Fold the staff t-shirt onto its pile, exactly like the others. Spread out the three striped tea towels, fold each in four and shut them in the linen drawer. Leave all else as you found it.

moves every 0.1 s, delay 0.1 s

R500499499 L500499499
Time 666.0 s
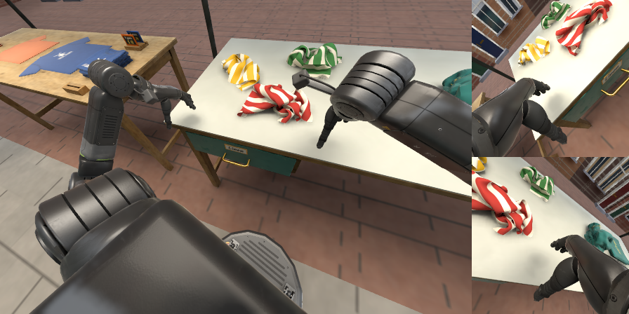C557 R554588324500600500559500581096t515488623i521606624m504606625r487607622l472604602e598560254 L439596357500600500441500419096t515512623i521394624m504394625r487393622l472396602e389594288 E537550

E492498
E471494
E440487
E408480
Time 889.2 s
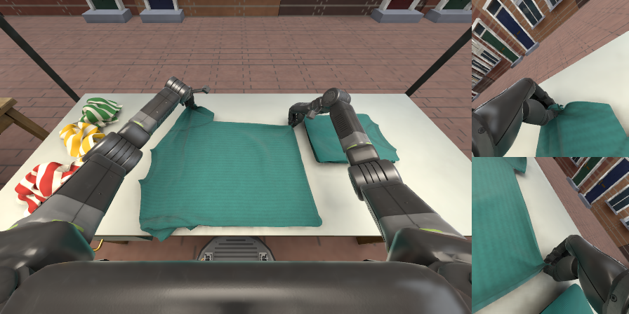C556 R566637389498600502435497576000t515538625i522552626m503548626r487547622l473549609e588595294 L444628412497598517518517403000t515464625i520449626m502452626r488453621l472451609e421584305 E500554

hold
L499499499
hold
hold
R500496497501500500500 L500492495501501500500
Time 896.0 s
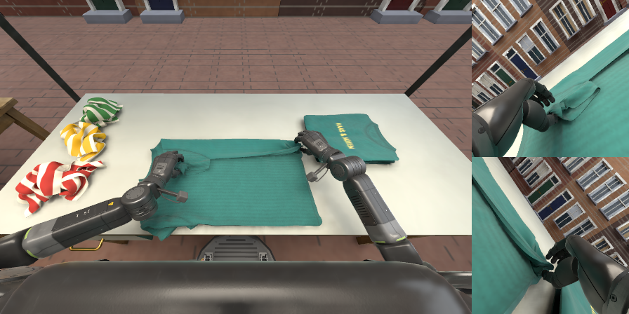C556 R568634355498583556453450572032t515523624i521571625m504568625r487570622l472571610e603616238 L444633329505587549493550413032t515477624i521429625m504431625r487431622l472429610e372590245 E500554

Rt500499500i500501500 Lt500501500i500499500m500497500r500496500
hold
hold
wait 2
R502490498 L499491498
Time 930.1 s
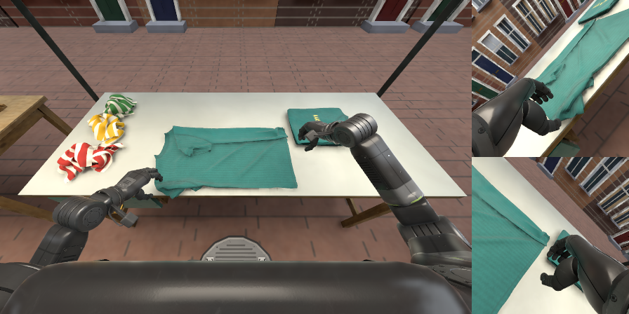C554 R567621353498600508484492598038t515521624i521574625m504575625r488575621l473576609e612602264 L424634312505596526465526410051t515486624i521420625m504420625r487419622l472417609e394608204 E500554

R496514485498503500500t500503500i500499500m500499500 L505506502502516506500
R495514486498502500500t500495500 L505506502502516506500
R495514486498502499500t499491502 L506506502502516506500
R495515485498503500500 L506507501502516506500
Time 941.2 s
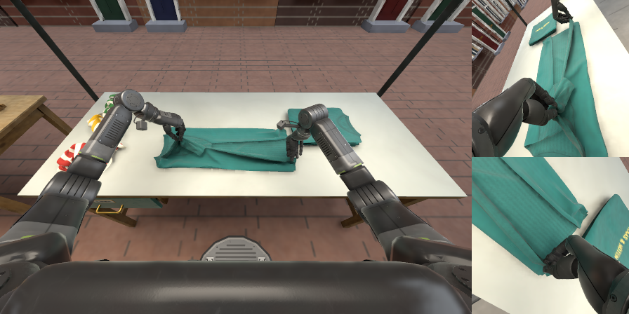C554 R560644354506585447491553584000t515538626i523553626m505552626r488547622l473549609e590603289 L436630369499600495410497457000t514463625i522448626m502450625r487453622l472451609e399593291 E500554

R500507509495499499500 L500518521496497500500
R500507508494499500500 L500520520497497500500
R500507507494498500500 L500521518497497500500
R500508507494498499500 L500522517496497500500
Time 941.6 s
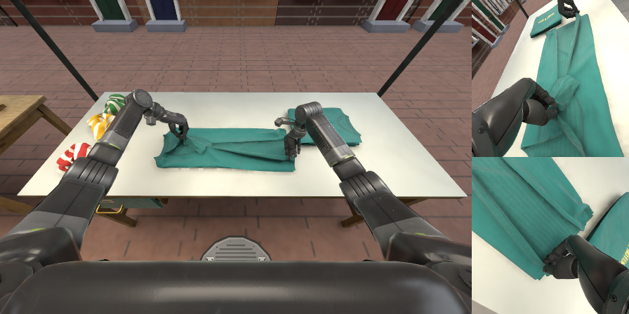C554 R560648357508580440490561579000t515538626i523553626m505552626r488547622l473549609e584600294 L436638378500599489412495454000t514463625i522448626m502450625r487453622l472451609e409590299 E500554

R501508506495499499500 L500522516496497500500
R501507504496500500500 L501518511497498501500
R500505502497499500500 L500513506498498501500
L500507502
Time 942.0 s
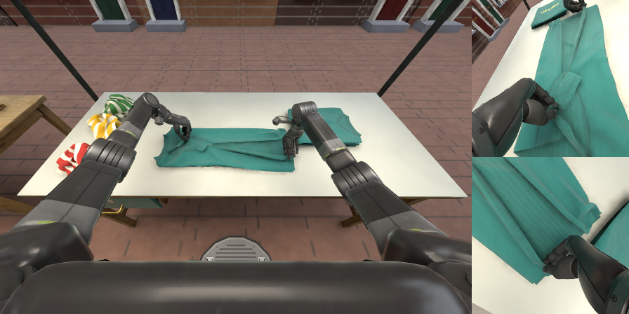C554 R560651359509575435490566574000t515538626i523553626m505552626r488547622l473549609e580598298 L436646383501599483413492451000t514463625i522448626m502450625r487453622l472451609e419583307 E500554

R500500499
hold
hold
hold
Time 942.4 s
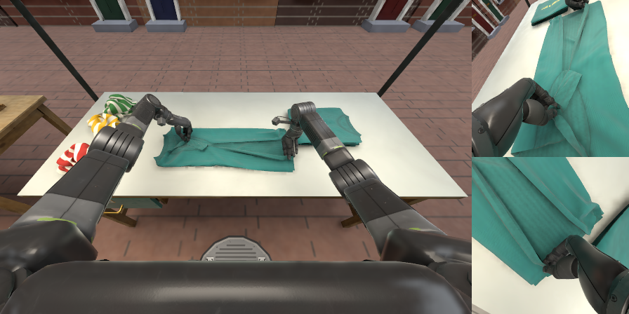C554 R560651360510574434489567574000t515538626i523553626m505552626r488547622l473549609e579597299 L436648384500599483414492450000t514463625i522448626m502450625r487453622l472451609e424578311 E500554

hold
hold
hold
R499498498
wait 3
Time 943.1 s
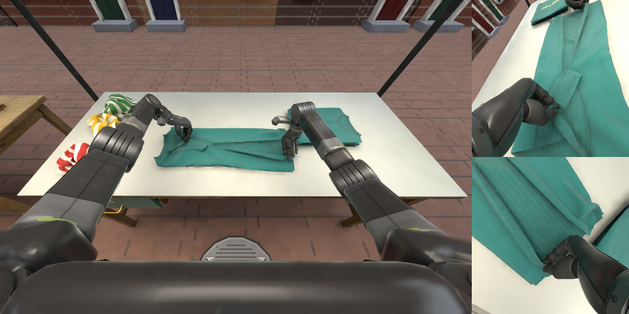C554 R560651360510574434489567574000t515538626i523553626m505552626r488547622l473549609e579597299 L436648384500599483414491450000t514463625i522448626m502450625r487453622l472451609e424578310 E500554

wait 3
L499496496501500500500
L499492492502501500500
L499491488502501500500
L499487485503501500500
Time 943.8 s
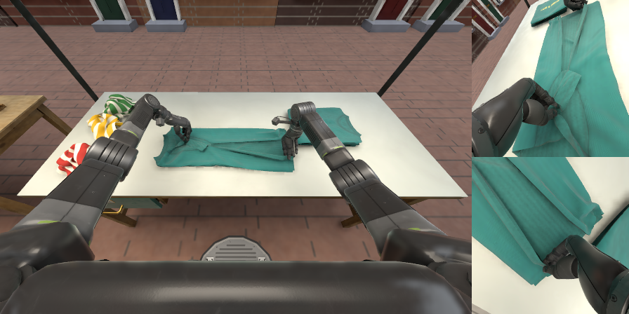C554 R560651360510574434489567574000t515538626i523553626m505552626r488547622l473549609e579597299 L436646382500599485413492451000t514463625i522448626m502450625r487453622l472451609e416586304 E500554

L499483480505501499500
L499480476506501499500
L500479474507501500500
L500479474506501500500
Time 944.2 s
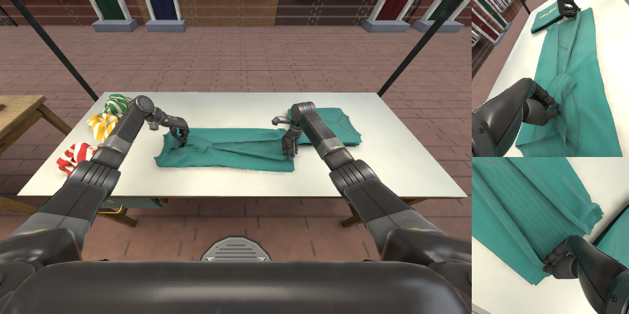C554 R560651360510574434489567574000t515538626i523553626m505552626r488547622l473549609e579597299 L435640375500600492413496451000t514463625i522448626m502450625r487453622l472451609e406593295 E500554

L500481474506502499500
L501481473505502499500
R501498499 L501482470505502501500
L501481467504502502500
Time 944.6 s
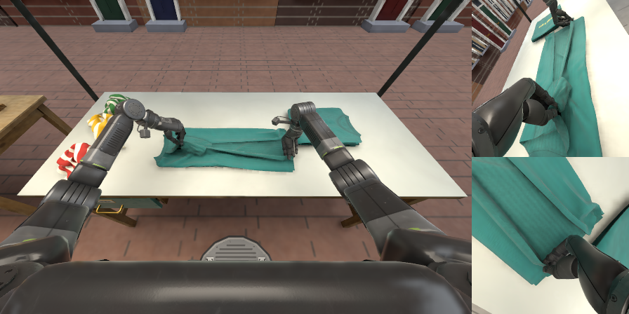C554 R560651360510574434489567574000t515538626i523553626m505552626r488547622l473549609e579597299 L435632363499600502412500453000t514463625i522448626m502450626r487453622l472451609e393598280 E500554

R500497498 L501481465503502502500
R500497498 L501481464503502501500
R501496498 L500483465503501501500
R501496498 L500486469504501502500
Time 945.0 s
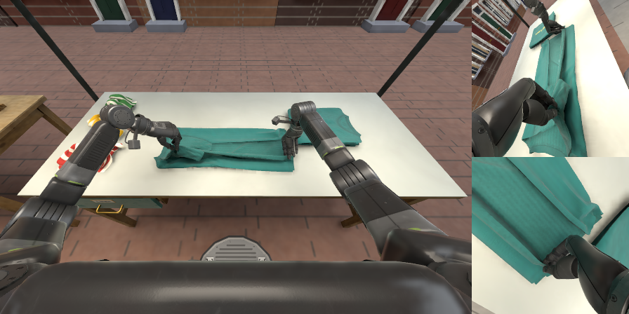C554 R560650360510575434489567574000t515538626i523553626m505552626r488547622l473549609e580597299 L435624349497600507411500455000t514463625i522448626m502450626r487453622l472451609e384596269 E500554

L501488474504502502500
R501498499 L501492484
L501497494498501500500
L500502507495499500500
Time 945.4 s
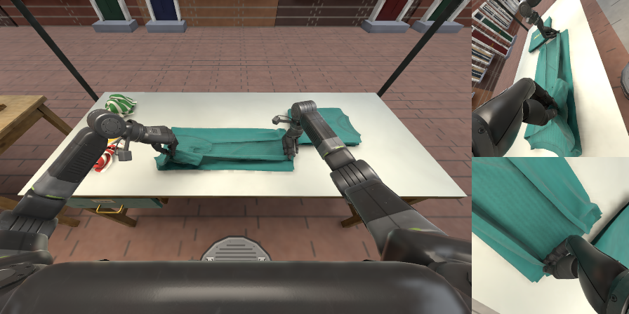C554 R560650360510574434489567574000t515538626i523553626m505552626r488547622l473549609e580597299 L435621342495599510410500457000t514463625i522448626m502450626r487453622l472451609e380595265 E500554

R500500501 L500506519493498499500
R500500502 L500510528492498498500
R500500502 L501514533491498498500
R501500501 L501516533491498498500
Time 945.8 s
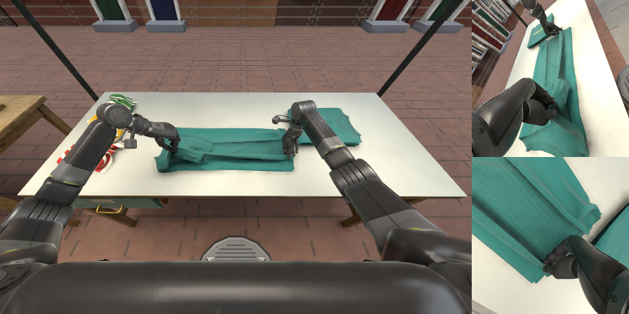C554 R560650360510574434489567574000t515538626i523553626m505552626r488547622l473549609e580597299 L435625350497600500411498455000t514463625i522448626m502450625r487453622l472451609e385596272 E500554

R501500501 L501516532492498498500
R501500501 L500516528493498499500
R500500501 L500517524494498500500
R500501501 L500519522495498500500
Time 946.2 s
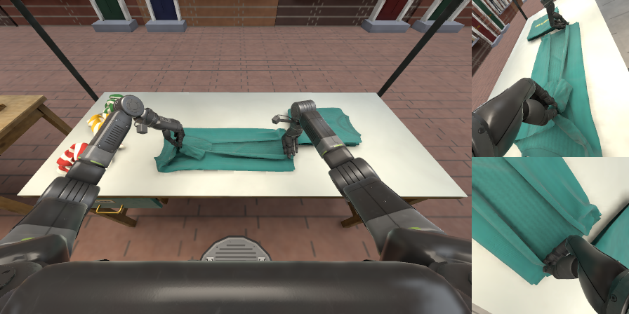C554 R560650361510574434489567574000t515538626i523553626m505552626r488547622l473549609e579596300 L435634364500599486412494453000t514463625i522448626m502450625r487453622l472451609e397595287 E500554

L501520520496497500500
R500501500 L501523519496497500500
R501501500 L500524519496497500500
R501501500 L500521516497498500500
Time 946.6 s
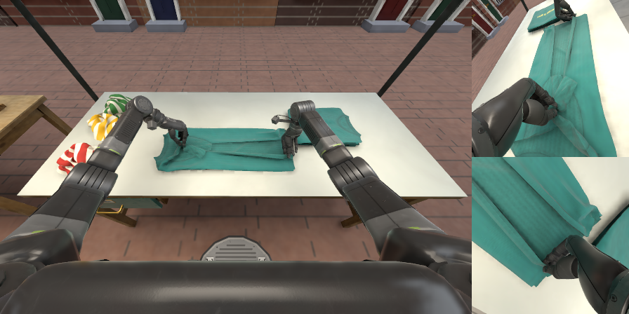C554 R560651362510575434489567574000t515538626i523553626m505552626r488547622l473549609e578596300 L435642371501598480414491450000t514463625i522448626m502450625r487453622l472451609e404594294 E500554

R501501500 L500516511497499500500
R500500500 L500510506
L500504501500499500500
L500500499
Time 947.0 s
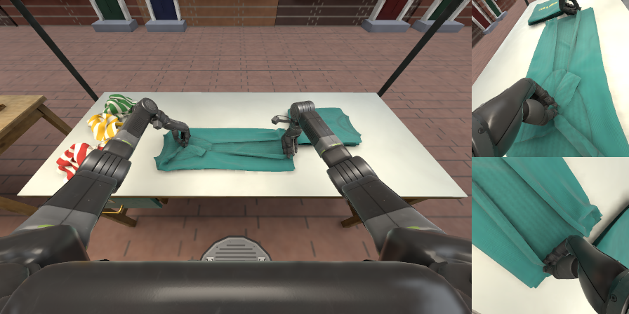C554 R560652362510574434489567574000t515538626i523553626m505552626r488547622l473549609e577596300 L435648376502597476414490449000t514463625i522448626m502450625r487453622l472451609e413590301 E500554

hold
hold
L501499499
hold
L501499497
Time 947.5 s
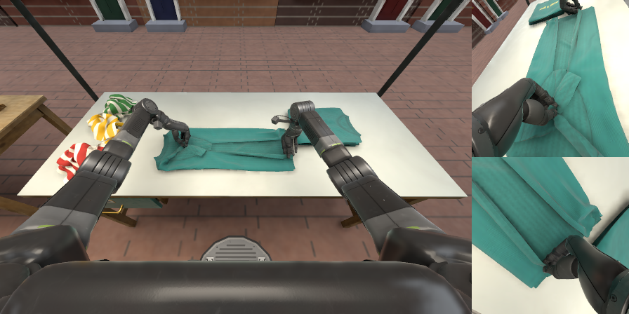C554 R560652362510574434489567574000t515538626i523553626m505552626r488547622l473549609e577596301 L435648376502597477415490449000t514463625i522448626m502450625r487453622l472451609e413590301 E500554

hold
L501499497
hold
hold
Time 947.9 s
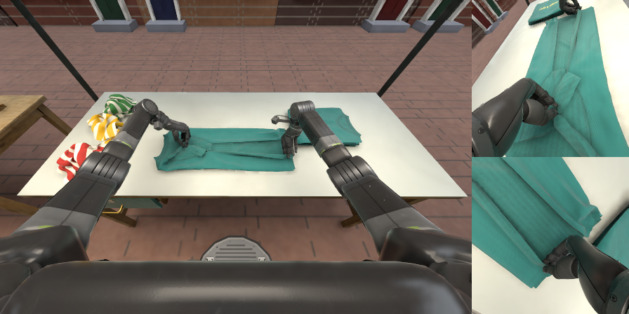C554 R560652362510574434489567574000t515538626i523553626m505552626r488547622l473549609e577596301 L436649375502597477415490449000t514463625i522448626m502450625r487453622l472451609e412591300 E500554

L500498499
L500498500
R500497499 L500500503
R500495500 L501502506
L501502504
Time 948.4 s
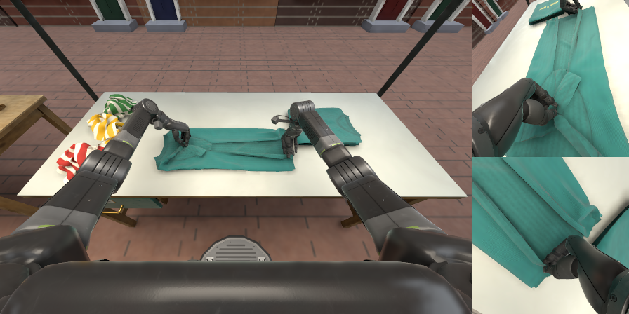C554 R560651362510574434489567574000t515538626i523553626m505552626r488547622l473549609e577596301 L435649376503597477415490449000t514463625i522448626m502450625r487453622l472451609e413590301 E500554

hold
hold
R500498499
hold
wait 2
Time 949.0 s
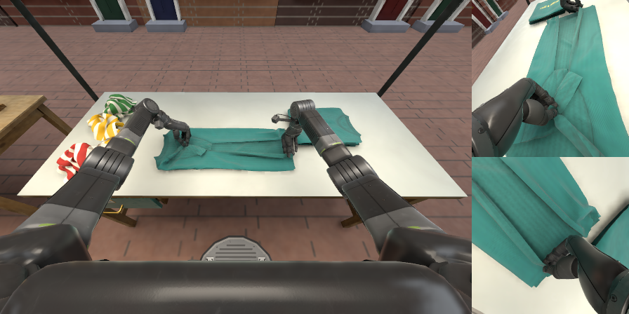C554 R560651362510574434489567574000t515538626i523553626m505552626r488547622l473549609e577595301 L435649377502597477415490449000t514463625i522448626m502450625r487453622l472451609e415588303 E500554

Rt503535484i497482492m500492496r500502500l499502500 Lt505470486i497518492m502507496r500499500l500498500
Rt501518492i498495497m500501498r499508501l498508501 Lt503486494i499504498m502497499r499490501l498490501
Rt500495498i500510499m500510499r499518501l499517501 Lt501507499i499488500m500483501r499480500l499483501
Rt501484499i501515499m500515500r500520500l499519500 Lt501516500i498482500m501481500r500479500l500481500
Rt501482499i500516499m500514500l501511499 Lt501520501i498483500m501484499r501488499l501488499
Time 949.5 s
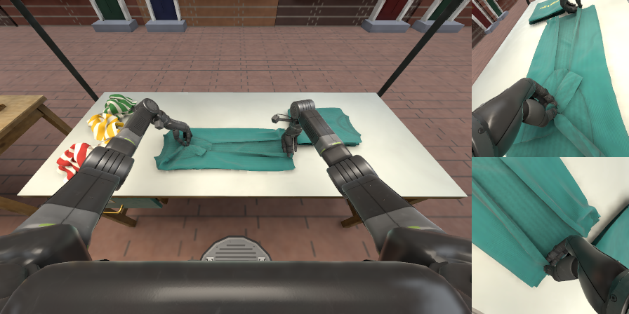C554 R560651362510574434489567574005t515539624i521558626m504559625r487559622l471561610e577595301 L435649377502597477415490449008t515464623i522442626m503440626r486439622l471438610e415588303 E500554

Rt500488500i500509500l501508499 Lt500513501i499488499r501492499l501492499
Rt500497500m500503500 Lt500504500i500495499m500497500l501494500
Ri500499500 Li500499499
Lt500499500l500498500
